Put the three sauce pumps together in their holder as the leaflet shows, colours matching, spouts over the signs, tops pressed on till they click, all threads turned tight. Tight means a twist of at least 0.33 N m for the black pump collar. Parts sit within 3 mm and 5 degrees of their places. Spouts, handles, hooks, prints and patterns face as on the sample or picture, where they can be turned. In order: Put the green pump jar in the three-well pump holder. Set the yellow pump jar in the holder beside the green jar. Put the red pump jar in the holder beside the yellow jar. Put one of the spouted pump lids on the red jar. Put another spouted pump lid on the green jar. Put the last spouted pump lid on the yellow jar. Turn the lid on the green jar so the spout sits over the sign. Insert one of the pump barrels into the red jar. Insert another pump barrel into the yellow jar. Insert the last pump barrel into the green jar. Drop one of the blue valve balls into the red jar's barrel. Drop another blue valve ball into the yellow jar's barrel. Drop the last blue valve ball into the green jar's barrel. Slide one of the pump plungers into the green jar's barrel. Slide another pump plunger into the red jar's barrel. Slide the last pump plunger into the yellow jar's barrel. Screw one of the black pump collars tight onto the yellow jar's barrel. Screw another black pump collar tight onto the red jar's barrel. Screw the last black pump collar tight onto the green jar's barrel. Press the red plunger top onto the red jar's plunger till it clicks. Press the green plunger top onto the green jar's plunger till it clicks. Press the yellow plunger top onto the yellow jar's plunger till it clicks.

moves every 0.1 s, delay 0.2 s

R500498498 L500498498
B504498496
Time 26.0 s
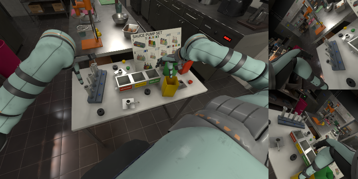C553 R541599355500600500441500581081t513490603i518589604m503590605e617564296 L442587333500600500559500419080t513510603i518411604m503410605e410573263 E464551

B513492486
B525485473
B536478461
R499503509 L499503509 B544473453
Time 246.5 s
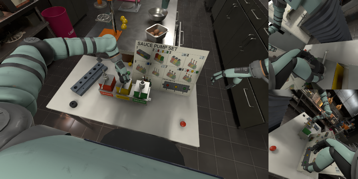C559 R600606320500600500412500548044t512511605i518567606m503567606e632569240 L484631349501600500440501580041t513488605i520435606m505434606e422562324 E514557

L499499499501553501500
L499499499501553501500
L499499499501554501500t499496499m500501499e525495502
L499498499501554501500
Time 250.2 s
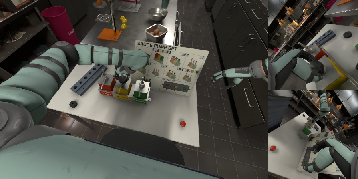C559 R600606320500600500412500548044t512511605i518567606m503567606e632569240 L484631349500600500598500480041t513488605i521436605m505435605e439568326 E514557

L499497499500489500500t500504500i500496500m500496500
L499498499500478500500t500508500i500492500m500492500
L499499499500464500500t500506500m500494500
L499499499500453500500t499502500i499496500m500497500
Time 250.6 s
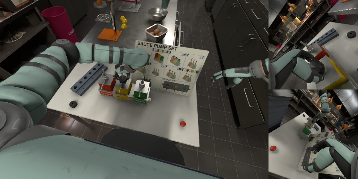C559 R600606320500600500412500548044t512511605i518567606m503567606e632569240 L484631349500600500600500492046t513491605i521432605m505432605e440567327 E514557

L499498499500449500500
L499498499500448500500
L499498498500448500500
L498498498500449499500
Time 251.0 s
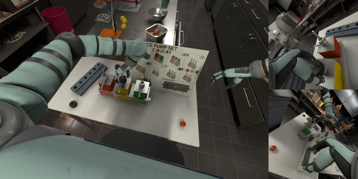C559 R600606320500600500412500548044t512511605i518567606m503567606e632569240 L484631349500600500580500560055t513495605i520427605m505427605e446561328 E514557

L498498499500449499500
L498498499500449500500
L499499499500449500500
L499499499500449499500e460509491
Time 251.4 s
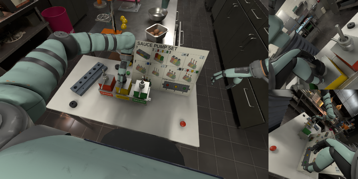C559 R600606320500600500412500548044t512511605i518567606m503567606e632569240 L484631349500600500513500599055t512495605i520427605m505427605e441561328 E514557

L499499499501448499500
L498499499501448500500
L498499499500449499500
L499499499500449499500e463490485
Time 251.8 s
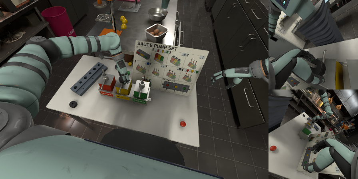C559 R600606320500600500412500548044t512511605i518567606m503567606e632569240 L484631349499600500437499578055t512495605i520427605m505427605e424563324 E514557

L499499499501449500500
L499499499501450500500
L499498498501457499500
L500498498501465499500
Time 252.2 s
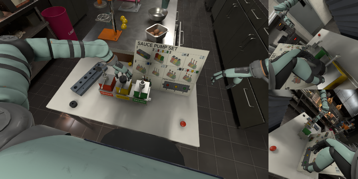C559 R600606320500600500412500548044t512511605i518567606m503567606e632569240 L484631350498600499400498510055t512495605i520427605m505427605e408558318 E514557

L501498497500468499500e496492498
L501498497500464500500e489522491
L499499499500457500500
L498498501501452499500
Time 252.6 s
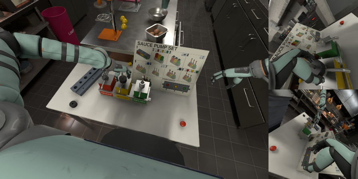C559 R600606320500600500412500548044t512511605i518567606m503567606e632568240 L484631349499600499410499456055t512495605i520427605m505427605e404550317 E514557

L499498501502450500500
L500498500502454500500
L500498500501464500500
L500498500501477501500
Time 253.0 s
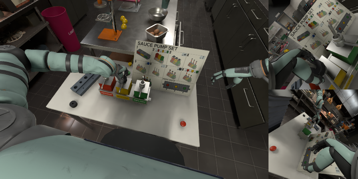C559 R600606320500600500412500548044t512511605i518567606m503567606e632568240 L484631350500600499462499408055t512495605i520427605m505427605e404563315 E514557

L499499499500490501500
hold
hold
hold
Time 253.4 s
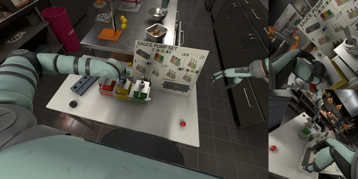C559 R600606320500600500412500548044t512511605i518567606m503567606e632569240 L484630350500600500490500401055t512495605i520427605m505427605e409569316 E514557

Lt500495500i500506500m500506500
L500500499t500489500i500511500m500511500
Lt500488500i500511500m500511500
Lt500496500i500501500m500501500
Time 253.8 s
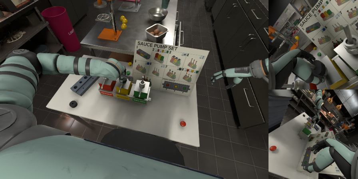C559 R600606320500600500412500548044t512511605i518567606m503567606e632568240 L484630350500600500489500401050t512493605i520430605m505430605e409569317 E514557

Lt501487498i500504499m500504498
Lt502473493i499511498m500510496
Lt503467490i499516497m500515495
Li498515497
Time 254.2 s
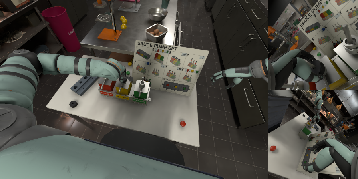C559 R600606320500600500412500548044t512511605i518567606m503567606e632569240 L484631350500600500489500401040t513487605i520435605m505434605e409569317 E514557

Lt503465488i498520495m499520494
L499499499500502500500
L499499499500510500500i498520495
L499499499500520500500t503466488i498519496m500518494
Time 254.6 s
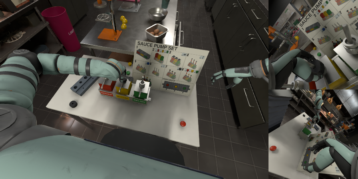C559 R600606320500600500412500548044t512511605i518567606m503567606e632569240 L484631350500600500489500401037t513485605i520436605m505435605e409569317 E514557

L499499499501524500500t501468489i498517496m500516495
L499499499500525500500t500471491i498515497m500514496
L499500500500525500500t499473492i498514497m500513496e491485498
L499500500500524499500t497475493i499514497
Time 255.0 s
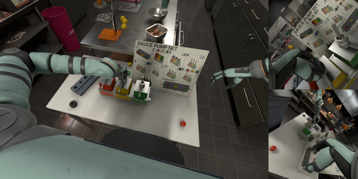C559 R600606320500600500412500548044t512511605i518567606m503567606e632569240 L484631350500600500461500408037t515486605i520436605m505436605e405566315 E514557

L499499500500515499500m501511497
Lt494475493i500513497
Lt493473493i499514497m501511497
Lt493472492i499515497m501512496
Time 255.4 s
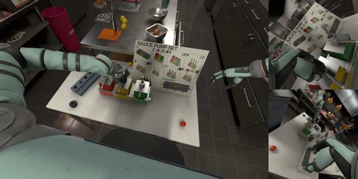C559 R600606321500600500412500548044t512511605i518567606m503567606e632568240 L484631350500600500438500422037t518487605i519436605m504437605e402561314 E514557

Lt493470491m501513496
Lt492470491i499516497
hold
hold
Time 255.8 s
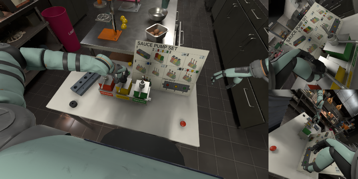C559 R600606321500600500412500548044t512511605i518567606m503567606e632568240 L484631350500600500438500421037t518487604i519436605m505437605e402561314 E514557

Lt491470491
L500500499500507500500
L500500499500519500500t490471492i500515497
L499500499500523500500
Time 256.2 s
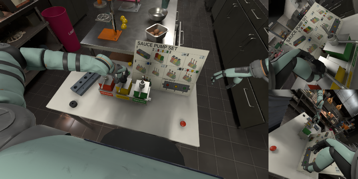C559 R600606321500600500412500548044t512511605i518567606m503567606e632568240 L484631350500600500437500422038t517487605i519436605m505437605e402561314 E514557

hold
L499500499500505500500t489472491i499514497m500512496
hold
hold
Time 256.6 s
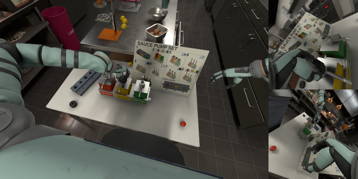C559 R600606321500600500412500548044t512511605i518567606m503567606e632568240 L484631350500600500422500437038t517487605i520436605m505437605e401557314 E514557

L499499499t495485498i500508499m501507499
Lt499499500i500501500m501501500
L500498498t500501500i500499500m500499500
L500497498t499501500i500499500m500498500
L499493498t498502500i500498500m500498500
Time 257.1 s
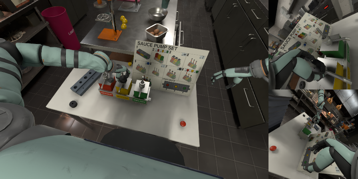C559 R600606320500600500412500548044t512511605i518567606m503567606e632568240 L484631350500600500422500438040t519488605i520435606m504437605e401557314 E514557

L499486498t499502500i500498500m500498500
L500477498t497507500i500492500m501492500
L499471499t497511500i500488500m501487500
L497472500t496511500i500488500m501487500
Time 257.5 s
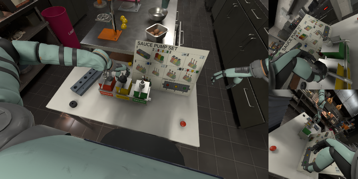C559 R600606320500600500412500548044t512511605i518567606m503567606e632568240 L484627349500600500421500439045t518490605i520433606m504433605e401555314 E514557

L492476502
L482481506500501500500m500497500
L470486510500502500500
L459491513500505500500t499500500
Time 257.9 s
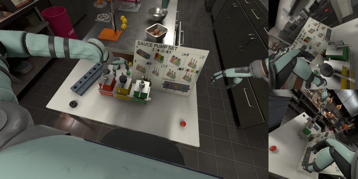C559 R600606320500600500412500548044t512511605i518567606m503567606e632568240 L482616350500600500421500439069t514502605i520420606m505420605e398547313 E514557

L451496516500507500500
L448499516500508500500
L447501513500509500500
L446502507500510500500
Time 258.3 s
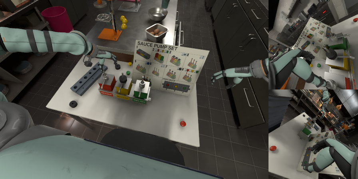C559 R600606320500600500412500548044t512511605i518567606m503567606e632568240 L463613357500600500416500445070t513502605i520420606m505420605e391541305 E514557

L446502499500510500500
L447502489500510500500
L449502482500510500500
L452501475500510501500
